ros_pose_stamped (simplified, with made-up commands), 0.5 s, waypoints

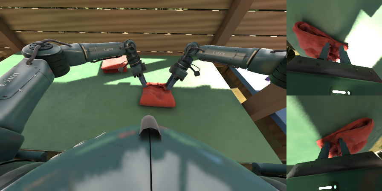R 497 -120 34, -26 41 -88, -96 0 29, 32. L 511 16 33, -28 -41 -87, 95 0 -30, 32. Base. Head 3 52. Camera 105 4 433, 62 3 -78, 5 -100 0
right_pose: {position: {x: 0.4970, y: -0.1202, z: 0.0339}, orientation: {x: -0.663, y: 0.706, z: 0.245, w: 0.044}}
right_gripper: {position: 0.0321}
left_pose: {position: {x: 0.5111, y: 0.0162, z: 0.0330}, orientation: {x: 0.661, y: 0.705, z: -0.252, w: 0.039}}
left_gripper: {position: 0.0321}
base: {forward: 0.0000, left: 0.0000, turn_left: 0.000}
head: {pan: 0.050, tilt: 0.901}

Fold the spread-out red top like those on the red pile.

right_pose: {position: {x: 0.5209, y: -0.1157, z: 0.0324}, orientation: {x: -0.681, y: 0.700, z: 0.188, w: 0.104}}
left_pose: {position: {x: 0.5295, y: 0.0120, z: 0.0303}, orientation: {x: 0.680, y: 0.700, z: -0.195, w: 0.097}}
base: {forward: -0.0001, left: -0.0001, turn_left: 0.000}
